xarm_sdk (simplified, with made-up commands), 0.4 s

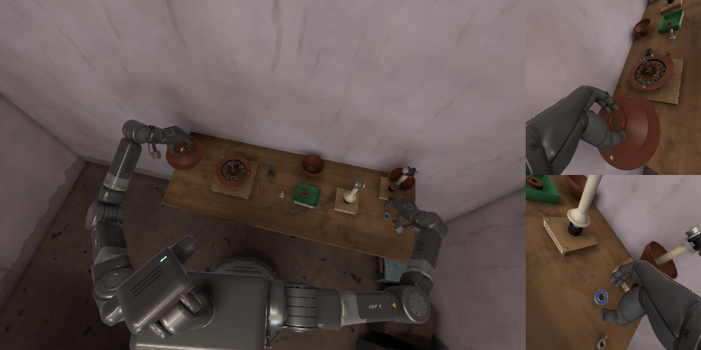R 381 -647 871, 0 0 -100, 96 28 0, 50, tips 15 14 125, 24 79 125, 6 80 126, -10 40 66, -21 39 60. L 559 224 1013, 0 0 -100, -57 82 0, 37, tips 16 -20 124, 24 -71 125, 7 -73 125, -10 -43 56, -22 -42 51. Base. Camera 17 -142 1988, 42 3 -91, 6 -100 -1
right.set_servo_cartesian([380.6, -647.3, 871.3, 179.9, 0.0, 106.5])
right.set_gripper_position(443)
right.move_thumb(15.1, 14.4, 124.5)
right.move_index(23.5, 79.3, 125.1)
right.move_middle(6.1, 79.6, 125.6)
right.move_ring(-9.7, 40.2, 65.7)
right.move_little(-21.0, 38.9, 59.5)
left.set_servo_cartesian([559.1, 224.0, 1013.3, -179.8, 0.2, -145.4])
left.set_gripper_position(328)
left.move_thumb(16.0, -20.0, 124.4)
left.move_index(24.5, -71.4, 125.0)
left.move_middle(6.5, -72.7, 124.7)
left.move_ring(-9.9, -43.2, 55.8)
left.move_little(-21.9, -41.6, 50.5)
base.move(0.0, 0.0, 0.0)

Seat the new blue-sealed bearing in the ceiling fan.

right.set_servo_cartesian([382.8, -645.0, 849.0, 179.9, 0.0, 106.5])
right.set_gripper_position(364)
right.move_thumb(15.2, 20.9, 124.3)
right.move_index(23.5, 75.4, 125.2)
right.move_middle(6.0, 75.4, 125.3)
right.move_ring(-9.8, 40.6, 65.1)
right.move_little(-20.7, 38.9, 59.6)
left.set_servo_cartesian([559.4, 224.0, 1014.3, -179.8, 0.2, -145.4])
left.set_gripper_position(194)
left.move_thumb(18.1, -42.9, 118.5)
left.move_index(22.8, -61.0, 122.5)
left.move_middle(6.4, -61.6, 120.7)
left.move_ring(-10.2, -42.6, 55.7)
left.move_little(-21.5, -41.7, 50.5)
